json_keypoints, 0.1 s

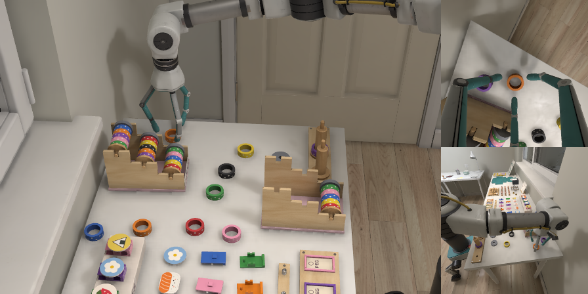R 653 -493 30, 1 0 -100, -96 28 -1, 65, tips 0 -39 199, 34 20 199, -34 19 199. Base. Camera 712 891 1115, -10 -76 -64, -99 15 -2
{"arm": {"points": [652.1, -493.3, 150.0, 693.9, -504.9, 30.2, 611.9, -481.2, 29.8], "thumb": [0.0, -39.3, 199.1], "index": [33.5, 19.7, 199.1], "middle": [-33.9, 19.4, 199.1]}, "base": [0.0, 0.0, 0.000]}

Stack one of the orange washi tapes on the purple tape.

{"arm": {"points": [651.6, -493.4, 146.3, 692.3, -505.3, 26.4, 611.5, -481.5, 26.3], "thumb": [0.0, -36.8, 199.1], "index": [31.7, 18.2, 199.1], "middle": [-32.0, 18.4, 199.1]}, "base": [-0.1, 0.0, 0.000]}
